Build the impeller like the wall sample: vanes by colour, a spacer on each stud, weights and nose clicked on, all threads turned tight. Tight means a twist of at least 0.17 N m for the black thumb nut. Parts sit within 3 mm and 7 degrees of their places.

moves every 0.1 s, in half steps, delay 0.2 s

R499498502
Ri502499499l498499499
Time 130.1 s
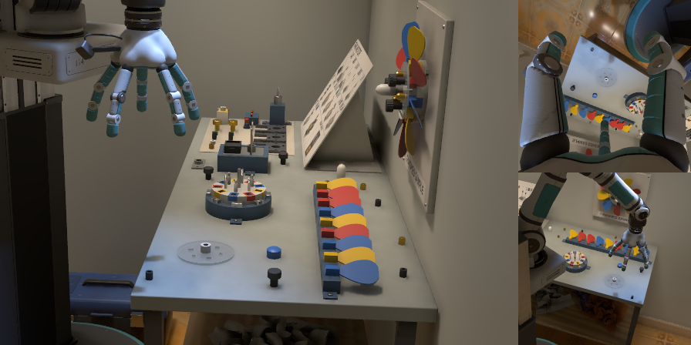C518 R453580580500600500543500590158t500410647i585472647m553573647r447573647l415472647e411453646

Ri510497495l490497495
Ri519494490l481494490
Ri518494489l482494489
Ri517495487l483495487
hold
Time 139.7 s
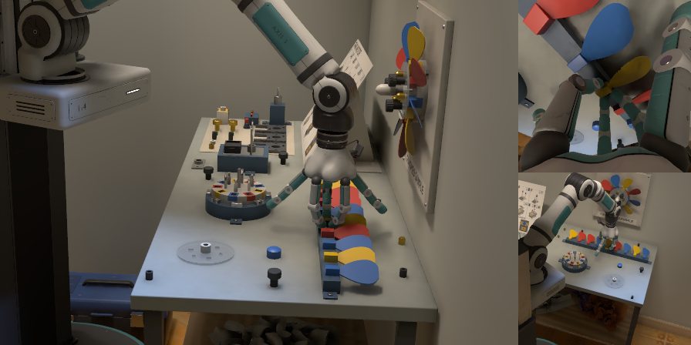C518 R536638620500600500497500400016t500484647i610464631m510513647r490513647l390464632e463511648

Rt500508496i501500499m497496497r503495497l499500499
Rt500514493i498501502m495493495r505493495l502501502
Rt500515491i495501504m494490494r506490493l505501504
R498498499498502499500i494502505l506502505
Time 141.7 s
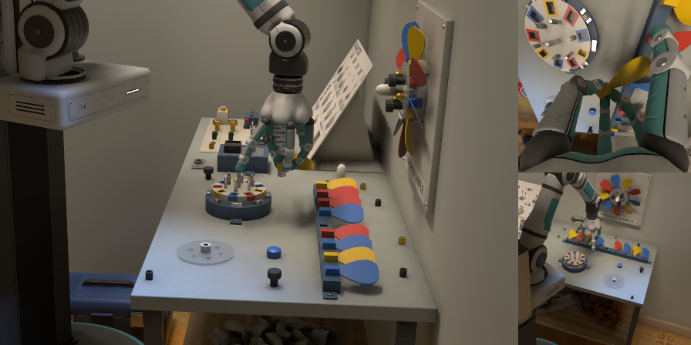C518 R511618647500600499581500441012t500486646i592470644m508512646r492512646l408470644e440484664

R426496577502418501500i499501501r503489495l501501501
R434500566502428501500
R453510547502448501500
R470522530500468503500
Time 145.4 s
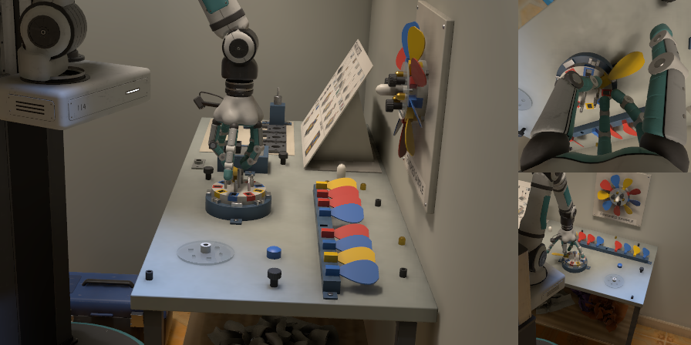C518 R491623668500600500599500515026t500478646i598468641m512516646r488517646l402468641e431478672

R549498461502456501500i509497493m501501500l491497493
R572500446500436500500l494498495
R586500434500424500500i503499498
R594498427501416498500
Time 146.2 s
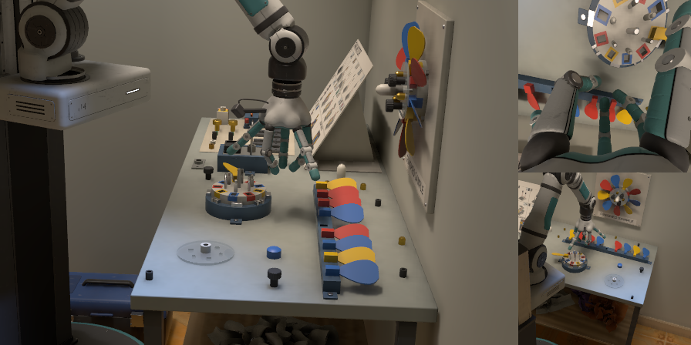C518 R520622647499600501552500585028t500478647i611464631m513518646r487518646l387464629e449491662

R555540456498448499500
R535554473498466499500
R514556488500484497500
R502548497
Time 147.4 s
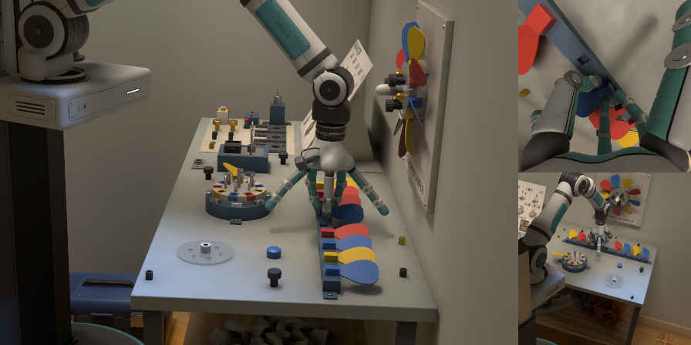C518 R537639635500600500504500600028t500478647i613463628m513518646r487518646l387464629e463508655

Rt500505500r503496500
Rt500505500m497495500r504495500
Rt500505500m496495500r504495500
Rt500505500m496495500r503495500
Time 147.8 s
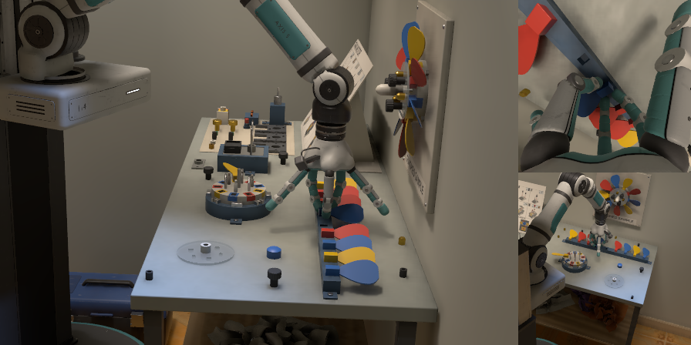C518 R537638635500600500504500600020t500483647i611464631m511515647r489515647l387464629e463508655

Rt500502499m499498499r501498499
Rt500506496i501500499m497495496r503495496l501500501
Rt500511493i498501502m495492494r506491494l505502505
Rt500514492i495502505m493490493r507489493l506502505
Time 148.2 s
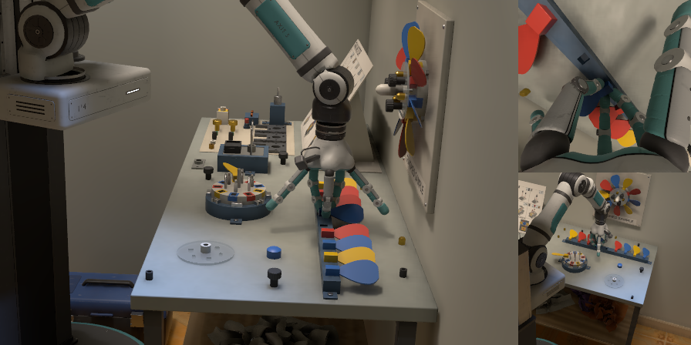C518 R537638635500600500504500600015t500485648i611464631m509513648r491513648l387464629e463508655

Ri493502506l506502505
Ri493502506m494490494l506502505
Ri494502504m495490494l506502505
Rl506502505
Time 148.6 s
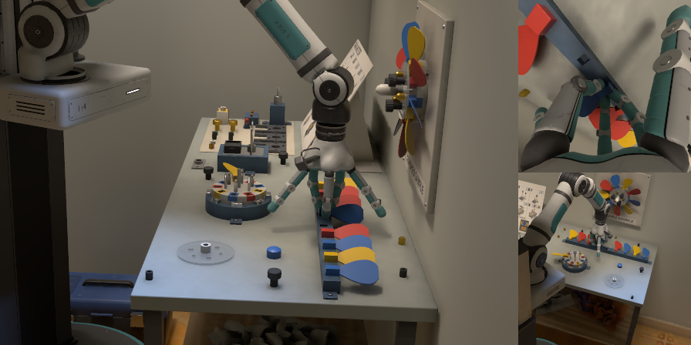C518 R537639635500600500504500600012t500486647i605466636m508512646r492512647l394466635e463508655

Ri496501502
R497494500i494502504
R497472500i493502504
R496446499500502500500
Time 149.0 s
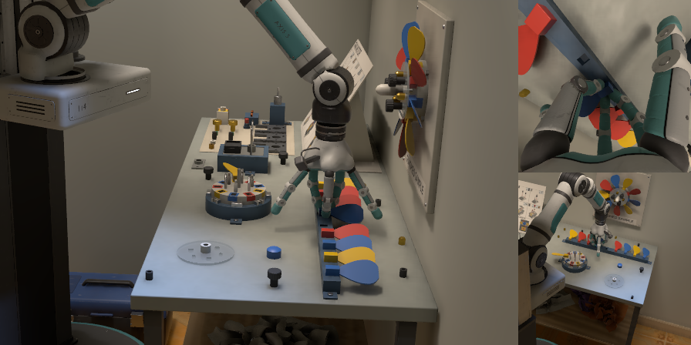C518 R537638635500600500504500600012t500486647i599468640m508512646r492512647l400468640e463508655

R492420501500512500500
R484408505500526500500i497501501m496490495r505489494
R473420513500550500500
R463448520500574500500i497501501
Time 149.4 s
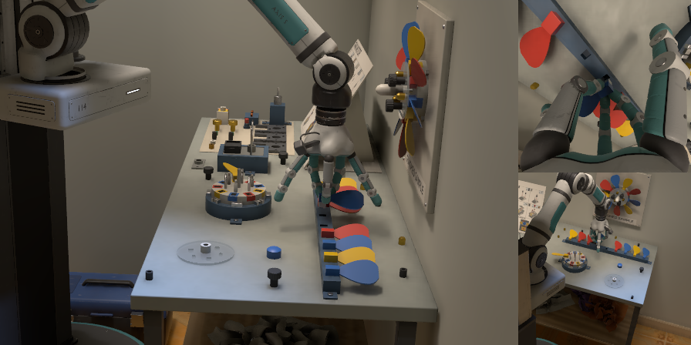C518 R536626635500600500510500599012t500486647i593470644m508512646r492512647l400468640e457499657

R455474524502590501500
R451490526502596501500
R451498526500600500500
R451500526500600500500
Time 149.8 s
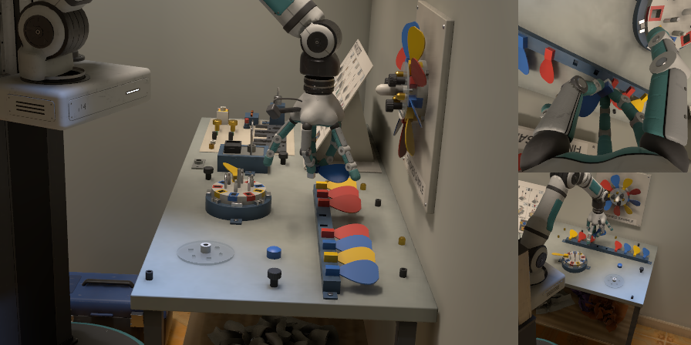C518 R528616639500600500562500578012t500486647i589471645m508512647r492512647l400468640e449491661

R449498525502600501500
R449498525502600501500
R449498525500600500500
R448498526500600500500
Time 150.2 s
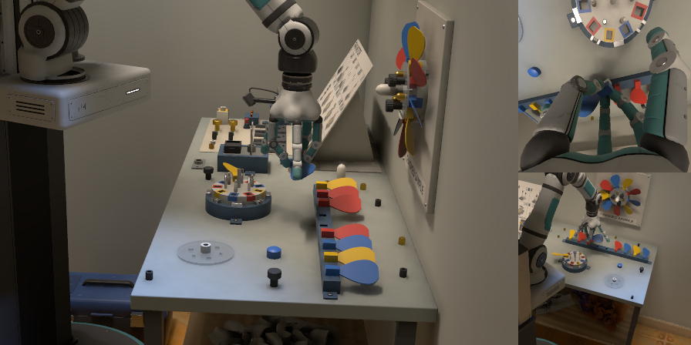C518 R517616645500600500599500515012t500486647i589471645m508512647r492512647l400468640e442485663

R450498528503598500500
R451498526503598500500t500514492m497490494r504489493
R449498525502600501500
R449498525500600500500
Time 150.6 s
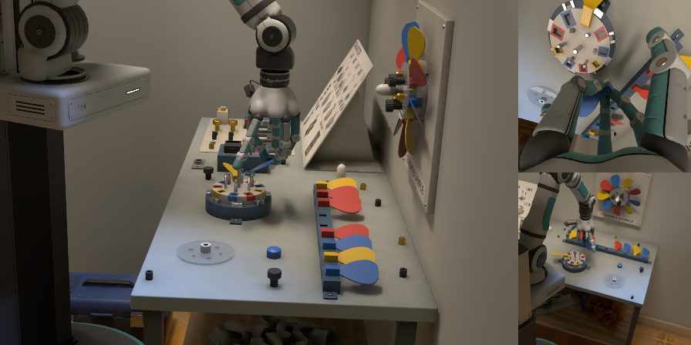C518 R507616651501600501583500444012t500486647i589471645m508512647r492512647l400468640e435481666

R451498526500600500500
R451498526502600501500
R449498525502600501500
R449498525502598501500m497490495r503489494
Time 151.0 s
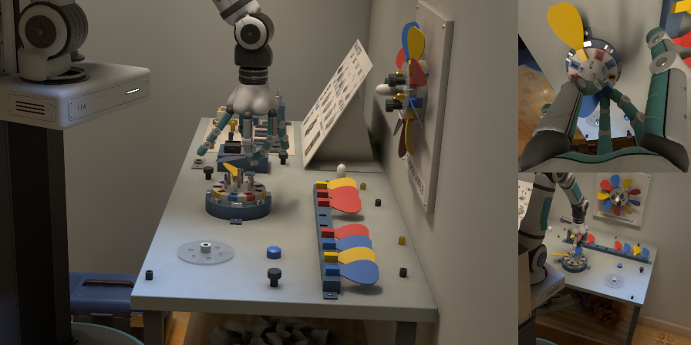C518 R496616656501600500523500403012t500486647i589471645m508512646r492512646l400468640e428477669

R452498524502594501500
R457500521500584500500
R469512515500562500500
R480524510502540501500
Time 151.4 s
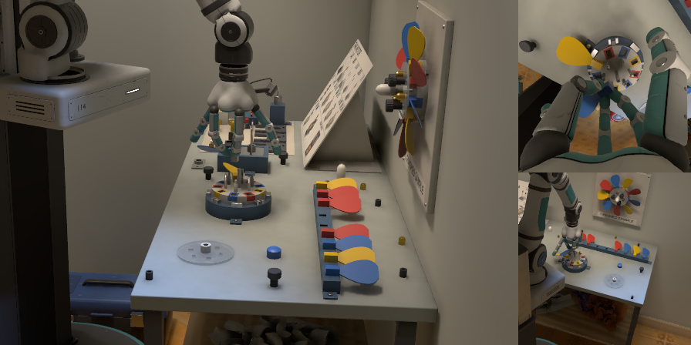C518 R486616662501600500453500412012t500486647i589471645m508512646r492512646l400468640e422474671

R489538504502518501500
R494546501500504500500
R498538499
R498522499
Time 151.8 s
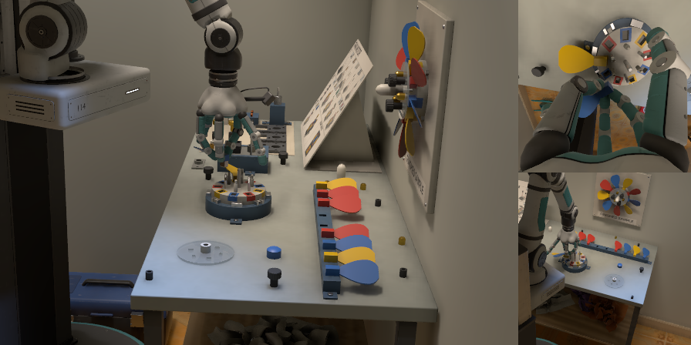C518 R483623664500600500432500426012t500486647i589471645m508512646r492512646l400468640e427476671

R498508499
hold
hold
hold
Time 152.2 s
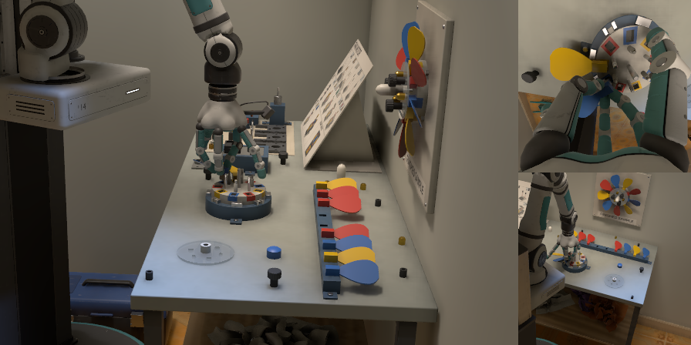C518 R483628664500600500433500426012t500486647i589471645m508512646r492512646l400468640e430478670

R497498498501502498500
R498500496502502497500m498490495r502488494
R498504496
R498506499
R497506500
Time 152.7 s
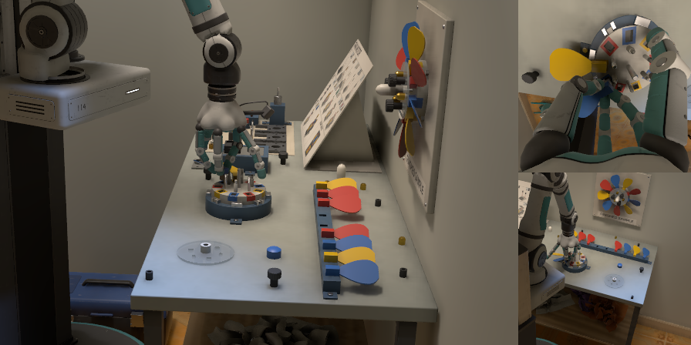C518 R483628663502600501432502427012t500486647i589471645m508512646r492511646l400468640e430478670

R497506500
R498506499
R498504499
hold
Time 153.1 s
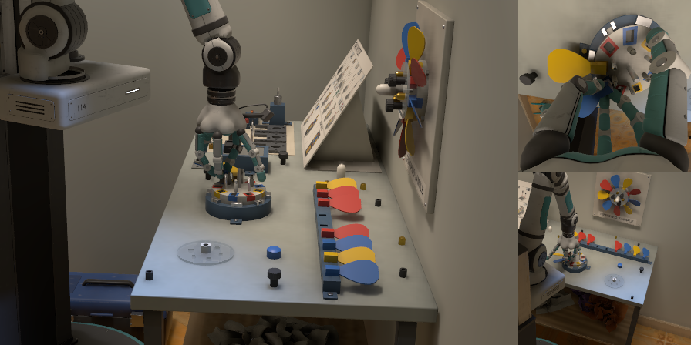C518 R483630663502600501432502427012t500486647i589471645m508512646r492511646l400468640e432479670

hold
hold
R498504499t500508496m499495498r501494498
R498510499t500499500m500499500r500499500
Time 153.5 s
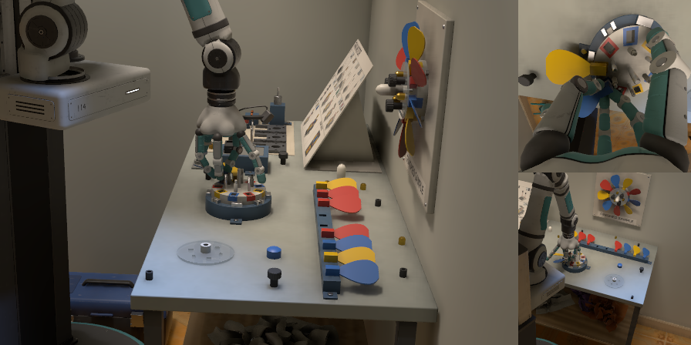C518 R483630663502600501432502427012t500486647i589471645m508512646r492511646l400468640e432479670

R498510499m500501500r500500499
R498506499m501501499r500500499
R498500499t500500499r499501499
R497492500m502501500r499501500
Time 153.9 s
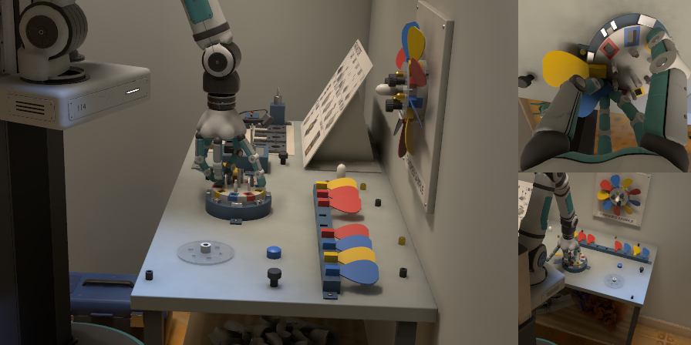C518 R483632663501600501432502427015t500484647i589471645m508513646r491513646l400468640e434480669

R497470500t500495499i502500499m503504500r496504500l499500499
R498446499500498500500t500493499i511497494m504504500r496505500l494498495
R503442500500488500500t500495500i516495491r497504500l493498495
R508452499500476500500t500499501i513496492m502502501l491497492
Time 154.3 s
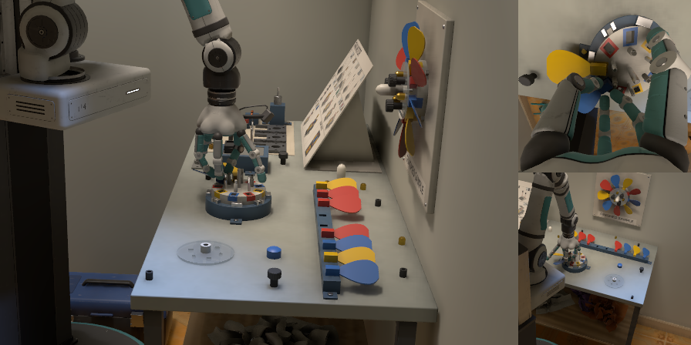C518 R483626663502600501432502426024t500479646i592470643m511516646r488516646l399468639e428477670

R521472498502454501500i511496492l492497493
R531490498500434503500i509497493
R540500497499420502500
R544500498500412500500i503499497l498499498
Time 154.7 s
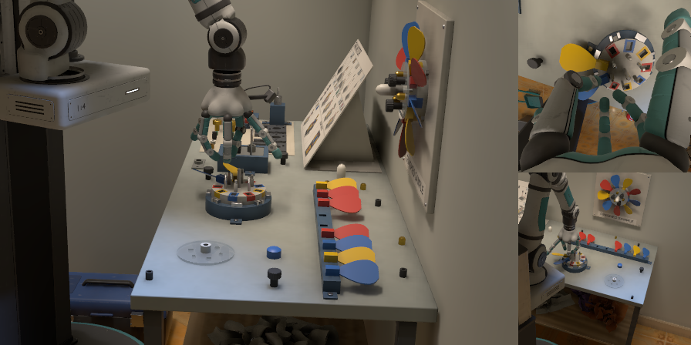C518 R487620663500600502460502408028t500478647i609464632m513518647r487518646l389464631e426476671

R544498498502410501500
R544498498502408501500i502499498
R541500498502408501500
R541498498502410501500
